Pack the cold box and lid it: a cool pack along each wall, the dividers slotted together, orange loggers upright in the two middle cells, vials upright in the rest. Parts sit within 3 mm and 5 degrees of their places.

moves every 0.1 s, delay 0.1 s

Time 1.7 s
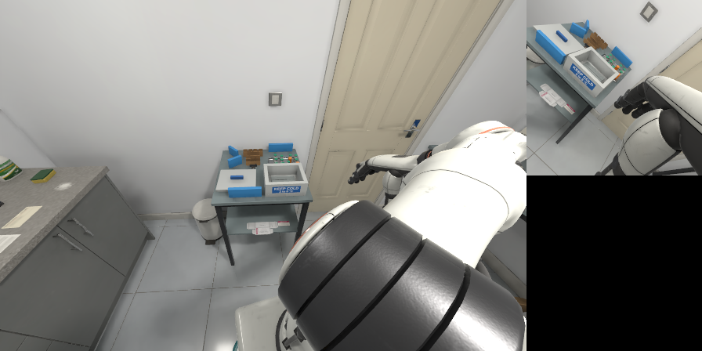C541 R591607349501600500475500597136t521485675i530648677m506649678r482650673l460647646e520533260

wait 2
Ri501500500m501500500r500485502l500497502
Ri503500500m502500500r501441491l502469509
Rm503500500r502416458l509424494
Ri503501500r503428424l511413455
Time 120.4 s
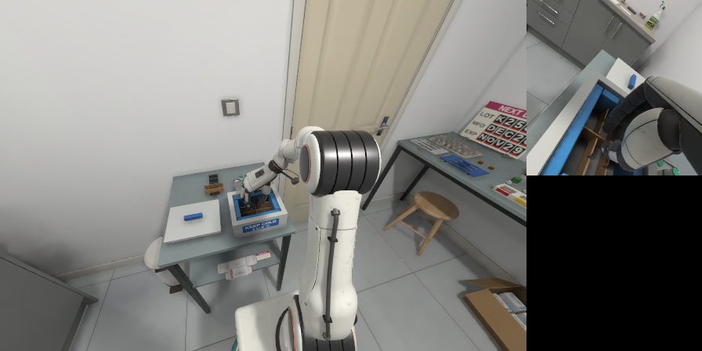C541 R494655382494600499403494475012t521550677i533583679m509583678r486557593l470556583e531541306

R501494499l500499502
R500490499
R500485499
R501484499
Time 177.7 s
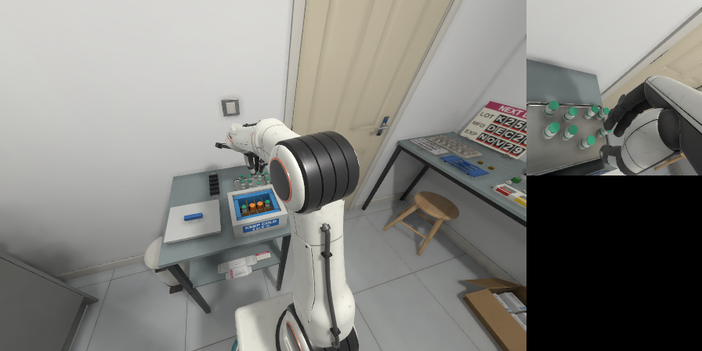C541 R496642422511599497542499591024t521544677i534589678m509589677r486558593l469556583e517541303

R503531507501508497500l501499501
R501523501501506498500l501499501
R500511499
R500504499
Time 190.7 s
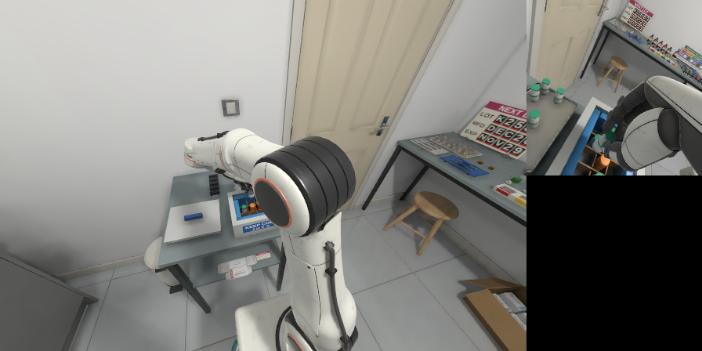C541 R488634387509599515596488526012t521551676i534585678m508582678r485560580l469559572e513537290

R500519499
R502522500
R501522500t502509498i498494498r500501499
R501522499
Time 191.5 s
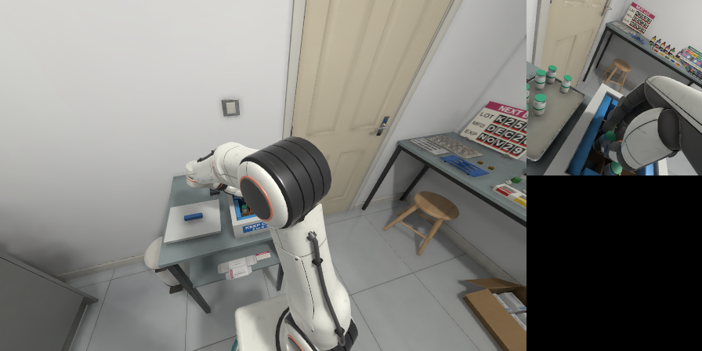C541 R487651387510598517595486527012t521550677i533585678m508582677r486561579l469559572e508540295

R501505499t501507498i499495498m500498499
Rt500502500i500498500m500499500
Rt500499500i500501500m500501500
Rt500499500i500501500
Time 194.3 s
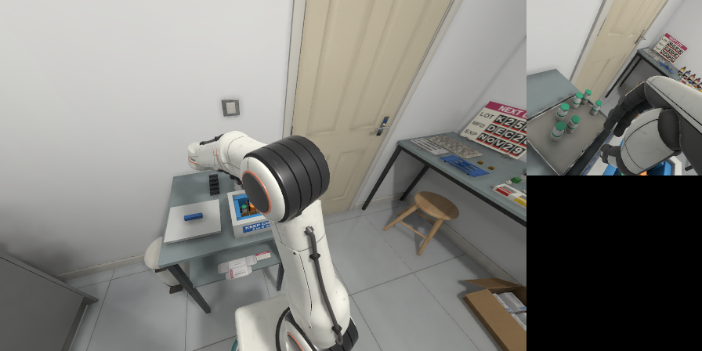C541 R482639407509598516582484555024t521544676i534589678m509589678r486558593l469555584e509541298

R493495527500482499500
R494500523500482499500
R495507521500482499500
R495515519499483499500
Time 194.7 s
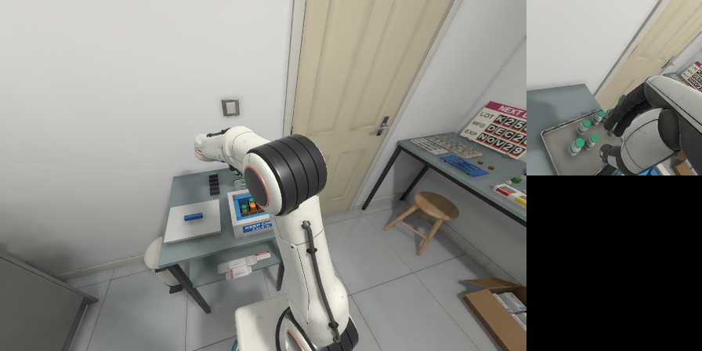C541 R478637421507599515561484578024t521544676i534589678m509589678r486558593l469555584e510542302

R497524514499483499500
R498528509500484499500
R500526503500487499500
R500520500500491500500
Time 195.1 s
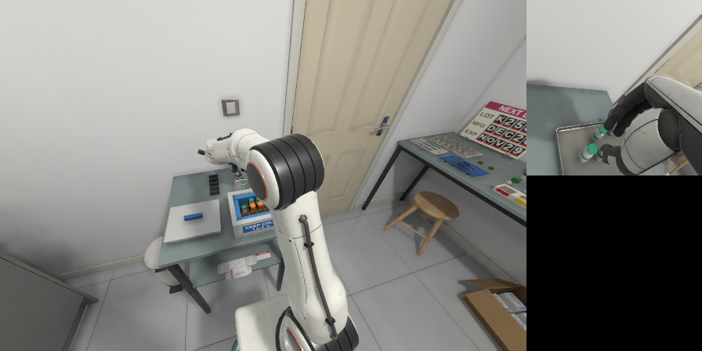C541 R476646426506599514542484589024t521544676i534589678m509589678r486558593l469555584e510543304

R501511499
R501503499
hold
R501499499500499500500
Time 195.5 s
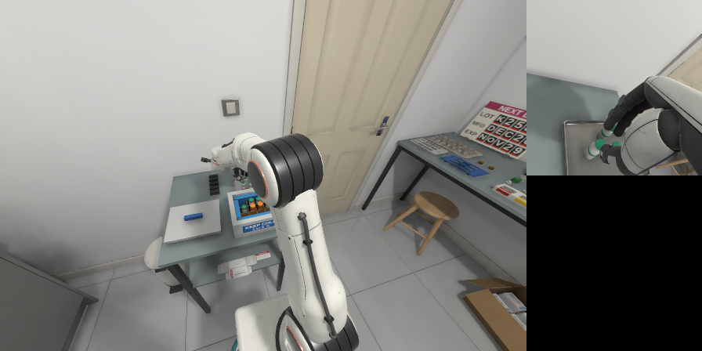C541 R476652427506599514535484592024t521544676i534589678m509589678r486558593l469555584e510544306

hold
hold
R500501499
R500504499
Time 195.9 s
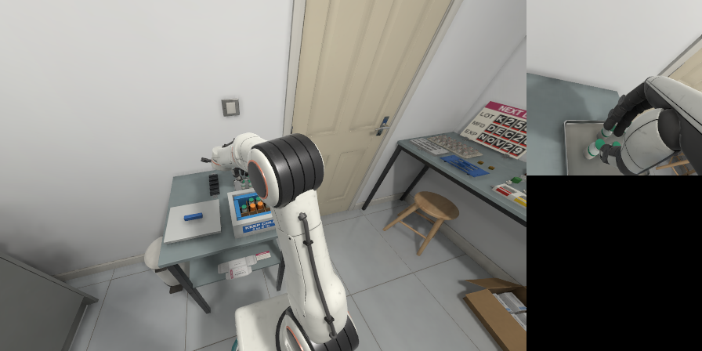C541 R476652427506599514534485593024t521544676i534589678m509589678r486558593l469555584e510544306

R500514499
R500522499t500502500i500496500m500497500
R501519499t500504500i500494500m500495500
R501509499
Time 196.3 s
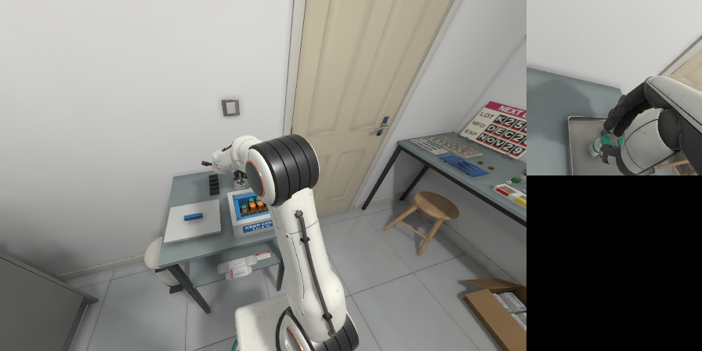C541 R476659427506599514534485593022t521545676i534588678m509588678r486558593l469555584e509546309

Rt500504500i500494499m500495500
R501500499t500500501i500498499m500495500
Rt500498500i500499500m500495500
Rt500502500i499499500m499500500
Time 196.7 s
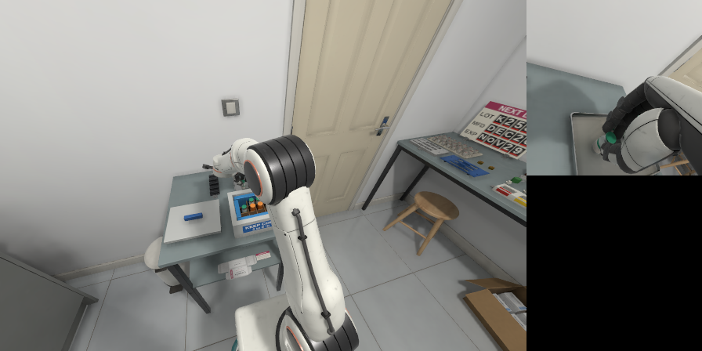C541 R476660427506599514534485593015t521547677i534583678m509582678r486558593l469555584e508546309

Rt501507498i499497499m499500499r500500498l501501499
Rt501508498r500500496l501501496
R501497499t501508498i500496499m500498499r500500496
R501488499501501500500t500506498r500500496l501501496
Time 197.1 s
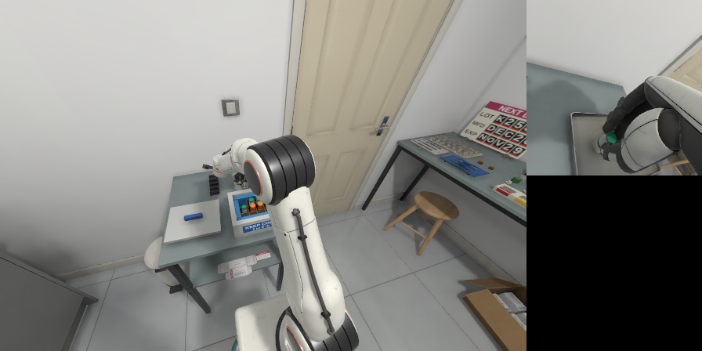C541 R476660427506599514534485593013t522548676i533583678m509582678r486558592l470556583e508546309

R501476499500502500500t500506498i499495499m500497499r500500496l501501497
R501463497499505501500m500497499r500501496l501501497
R503456494499509501500t501507498r500501496l500501497
R506459483498511501500t501509498i499495498m500496498r500501496l500501497
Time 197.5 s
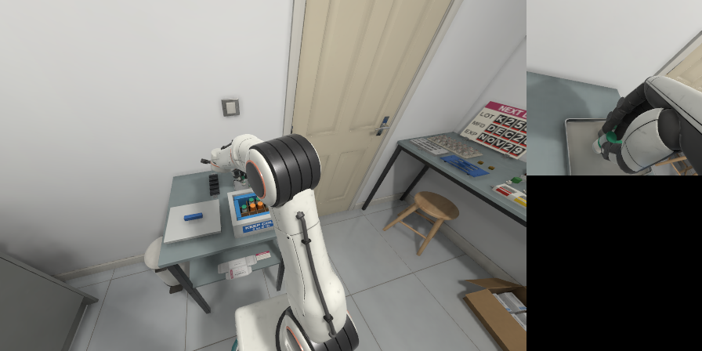C541 R476651426506599514538485591012t521549676i534582678m509582678r486558586l470557578e510544305

R510466471498512501500i499494498r499501496l500501497
R514475461498513501500r499501496l500501497
R517481456498513501500m500497499l500501497
R517483453497512500500r500502498l500501498
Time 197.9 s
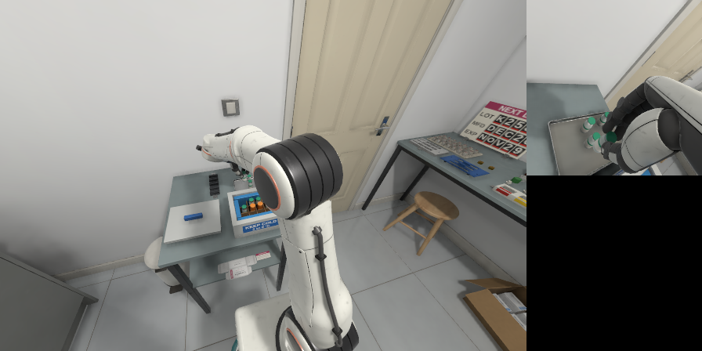C541 R480635413506599512556487582011t521549676i534582678m509581677r486559581l469559574e516537292

R518484452497512500500
R517484452497512500500
R518484453497512501500
R517485453496513501500
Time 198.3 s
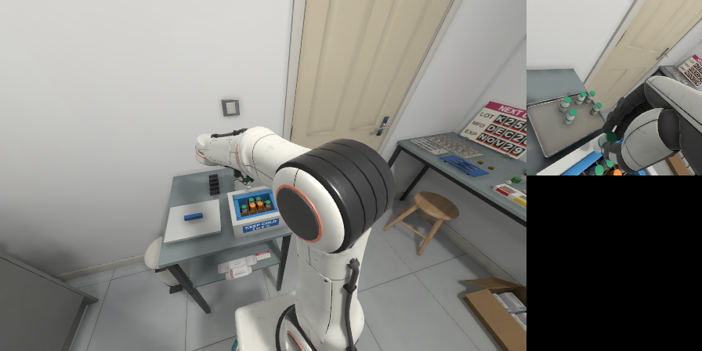C541 R486629395506599509568489572011t521549676i534582678m509581677r486560580l469560572e521534283

R517489456496513500500
R514502463496513500500
R511516473497512500500
R507523485497509500500
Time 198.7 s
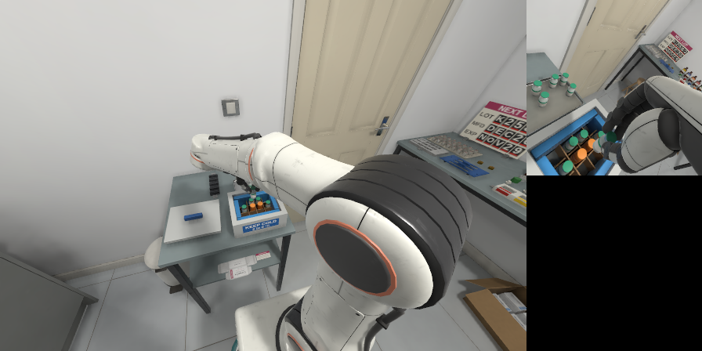C541 R493625377505600505581493559011t521549676i534582678m509581677r486561580l469560572e528532273

R503522494497506500500
R502513498498504500500
R501504499
hold
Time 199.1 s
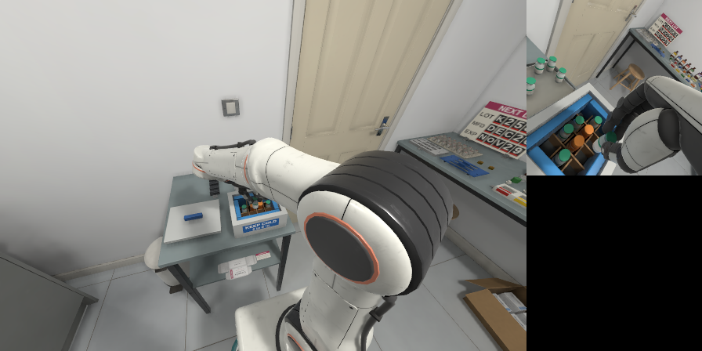C541 R494634372505600502587495550011t521549676i534582678m509581677r486561580l469560572e526533275

hold
R500500500499504499500
R498500501498508499500
R497501502497509499500
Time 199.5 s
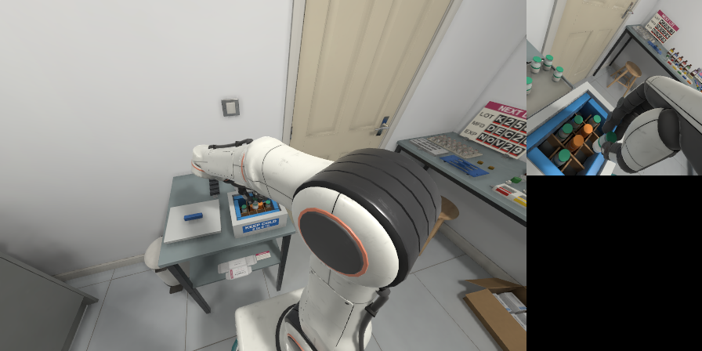C541 R494634372506600500589495545011t521549676i534582678m509581677r486561580l469560572e523533278

R498501502497509499500
R498501501497509499500
R498500501497510499500
R499500501497510499500
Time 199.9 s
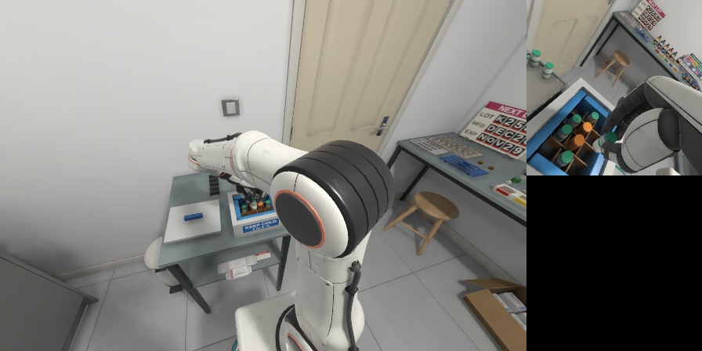C541 R492635373507600495595495531011t521549676i534582678m509581677r486561580l469560572e518535285

R499502501498509499500
R500510501
R501518500499501500500
R501522499t502510497r499501499
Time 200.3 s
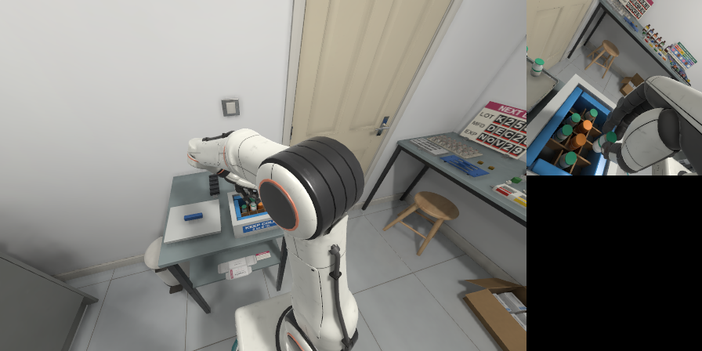C541 R492639373508599492597494524011t521549676i534582678m509581677r486561580l469560572e515537290

R501523499
R501522499
R501521499
R501517499
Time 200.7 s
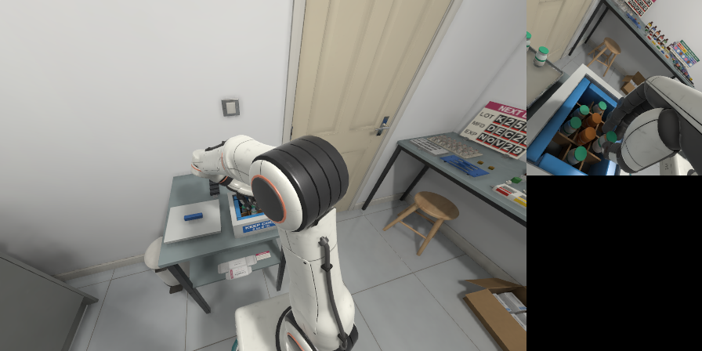C541 R492649373508599492597495524011t521549676i534582678m509581677r485561580l469560572e512538293

R501512500
R501507500
R501504499t501507498i499495498m500498499
R501502499t500502500i500498500m500499500
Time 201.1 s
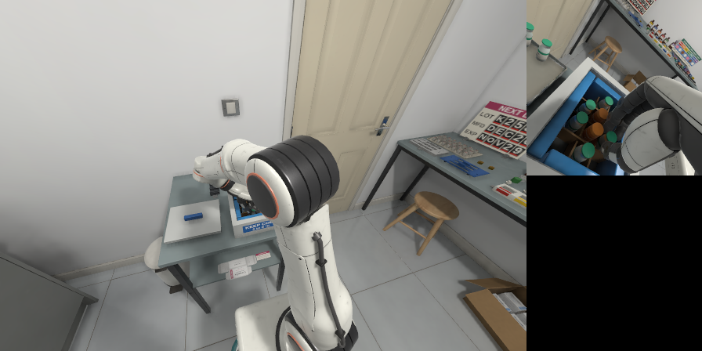C541 R492653373508599492597495524011t521549676i534582678m509582677r485561580l469560572e511539294

Rt500499500i500501500m500501500
Rt500499500i500502500
Rt500499500i500502500m500502500
Rt500499500i500502500m500502500
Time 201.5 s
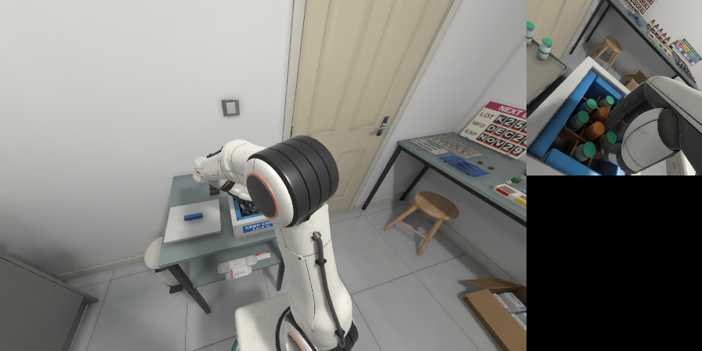C541 R492654373507599492597495524015t521547676i534584678m509583678r485561580l469560572e511539295

Rm500502500
hold
hold
Rt500501500m500501500r501500500l499500500
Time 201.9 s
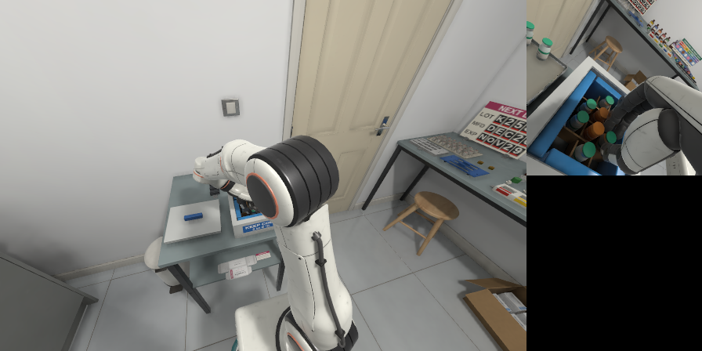C541 R492654373507599492597495524017t521547676i534585678m509584677r485561580l469560572e511539295

hold
hold
R501498499
R501496499r499500500l501500500
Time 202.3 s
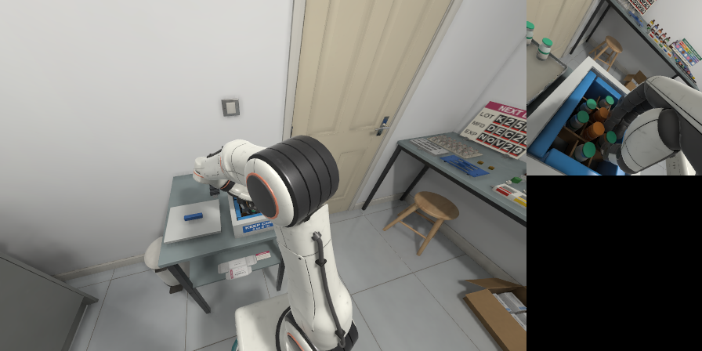C541 R492654373507599492597495524017t521547677i534585678m509585677r486561580l468560572e511539294

R501494499
R501492500t501503500i500497500m500498501r500496514l502496512
R500489502t501505500i500494500m500496501
R500485506499500500500t501502500m500495500
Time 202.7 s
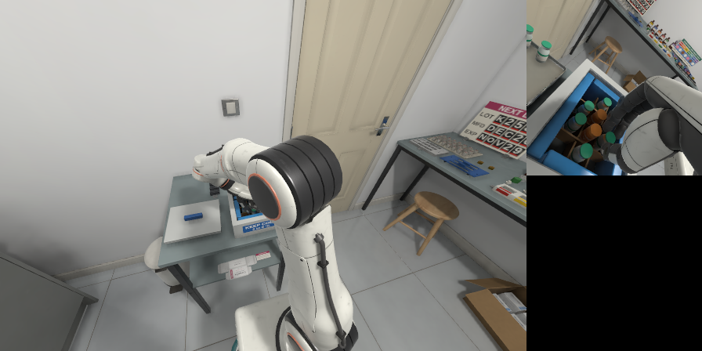C541 R492651373507599492597495524015t521548677i534584678m509585678r486558587l469557578e512539294

R500479514497500500500t500503499i499498499m500499499
R499475521496500501500t501508497i498497498m500498498r500500499l501500499
R498482525495499501500t501514496i498496498m500497498r500500496l501501496
R499494526495499501500t501514496i499494498m499495498
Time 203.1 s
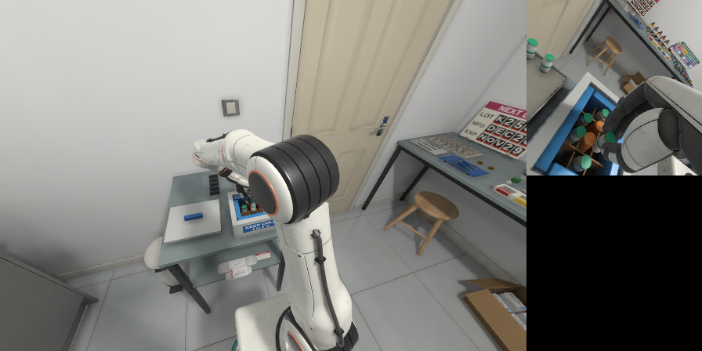C541 R491641381506599486597497525013t521549676i534583678m509583678r486557592l470556583e511540298

R500509517497499500500i499493498r500500496l501501496
R500517506r500500496l501501497
R500516499t501509497m500494497r500500496l501501497
R501512498t500502500m500498500r500501496l500501497
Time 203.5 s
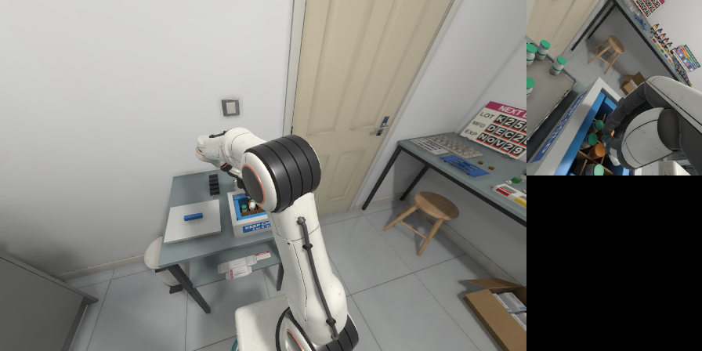C541 R491647386507598483597498525000t522561673i533577677m508578676r486557587l470557578e508543303

R501508498r500501496l500501497
R501505499t500501500r499501496l500501497
R500502499t500495503i501499502m501499502r499499510l500497509
R499500499t500496503m501498502
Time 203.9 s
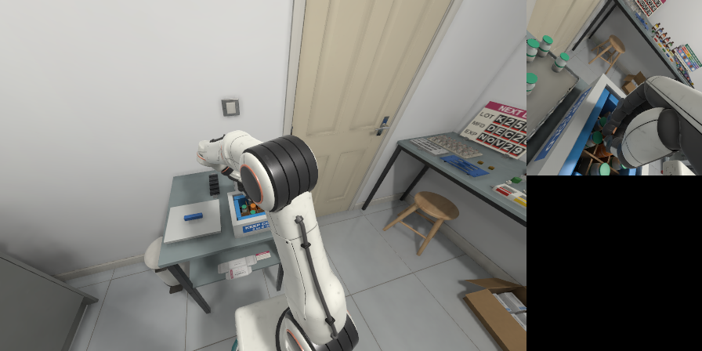C541 R491650385507598484597498525000t522560674i533577677m508577677r486557584l470557576e508544304

R498499499t500497503i501498501m501497501
R498499499t500503501i500496500m500496500
Rt500504499i499496499m500497499r500501499l501501499
Rt501509497i499494498m499495498r500501496l501501497
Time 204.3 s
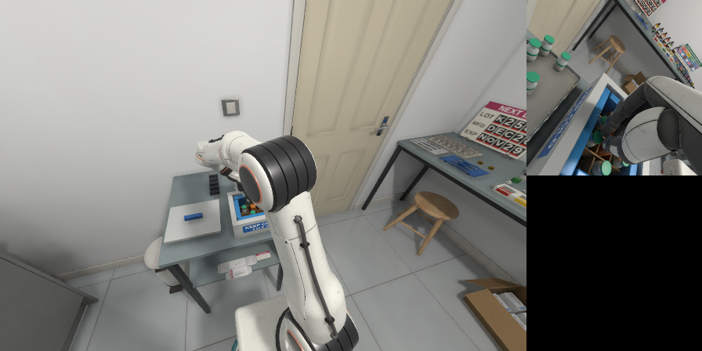C541 R490650385507598484597498525000t521558677i534574678m509574678r486557594l470555585e507544304

Rt501510497i499495498m499495498r500500496l501501496
Rt500506498i499497499m500497499r500500496l501501496
Rt500503499i499499499m500499499r500500496l501501496
Rt500502499m500499499r500500496
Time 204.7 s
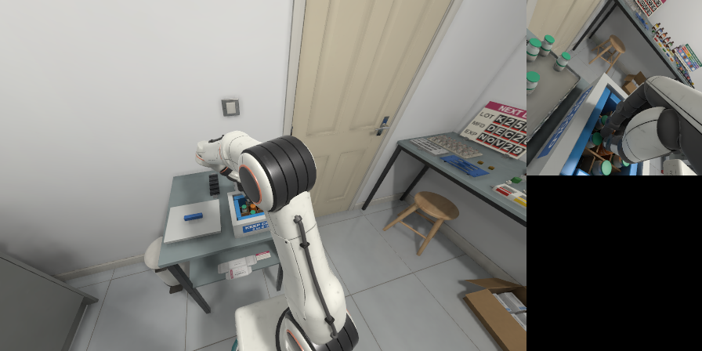C541 R490650385507598484597498525000t521559676i533573678m509573678r486557589l470557580e507544304

Rt500503499r500501497l500501498
R501498499i500498500r500502498l500500499
R501495499
R502493498500500501500
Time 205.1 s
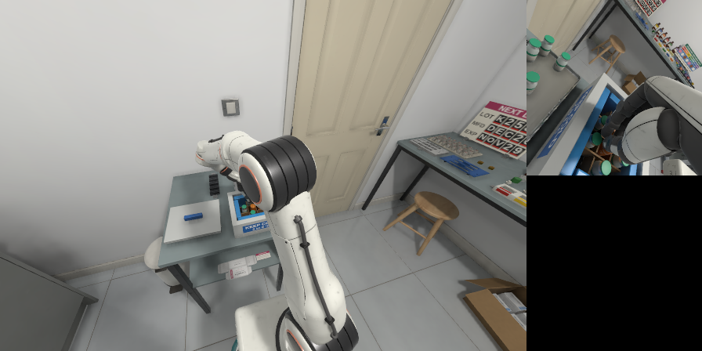C541 R490649385507598484597498525000t521559676i534573678m509573677r486559586l470557578e507544304

R502491496
R502491495
R502492495
R502495496
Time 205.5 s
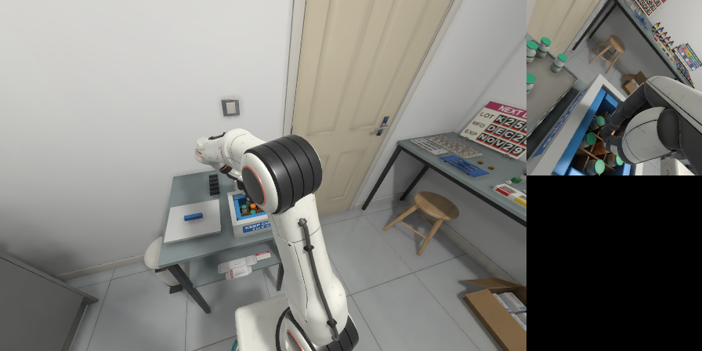C541 R490646384506599484597498525000t521559676i534573678m509573677r486559585l470557578e509542301

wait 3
R501499499
hold
R502499498
hold
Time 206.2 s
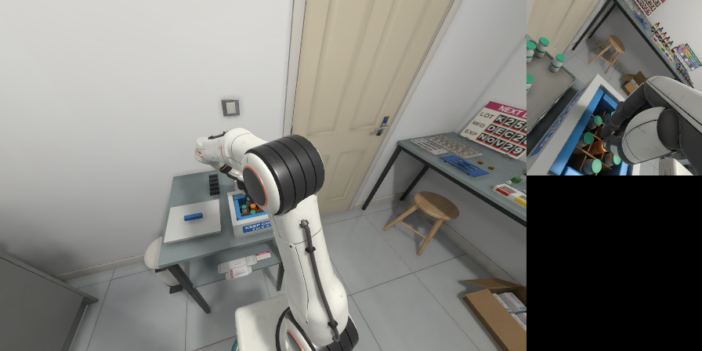C541 R490645383506598484597498525000t521559676i534573678m509573677r486559585l470557578e509542301

hold
hold
R495499502
R489499505
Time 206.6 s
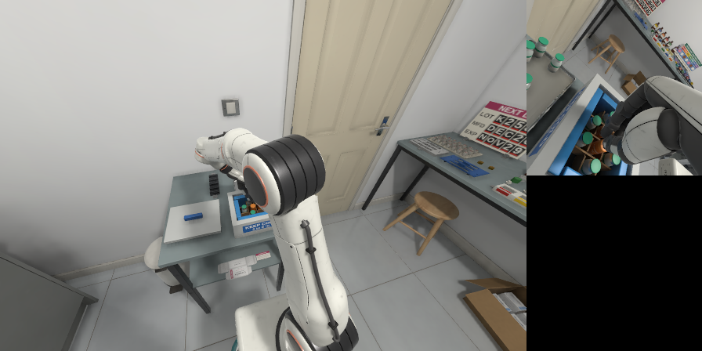C541 R489645384506599484597499525000t521559676i534573678m509573677r486559585l470557578e509542301

R487501506
R489503505
R494506503
R498508500
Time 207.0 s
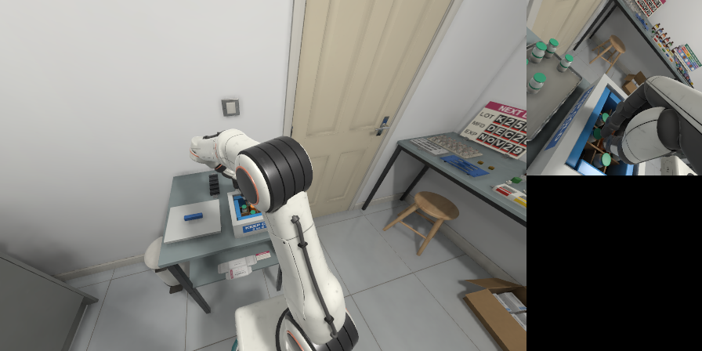C541 R485647386506598484597498525000t521559676i534573678m509573677r486559585l470557578e505545305

R501507499
R502505499
hold
R503502498
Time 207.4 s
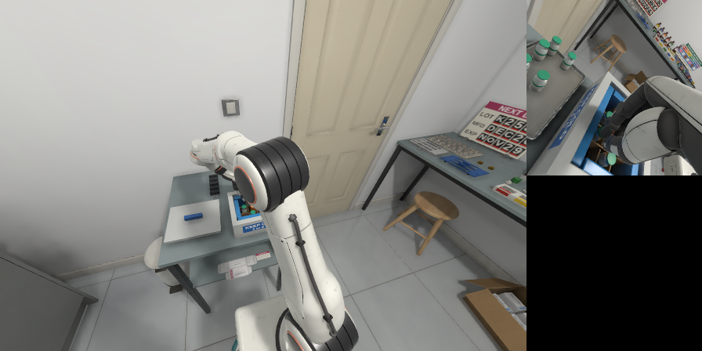C541 R484649386506599484597498525000t521559676i533572678m509573677r486559585l470557578e505545305

hold
R504501498
hold
hold
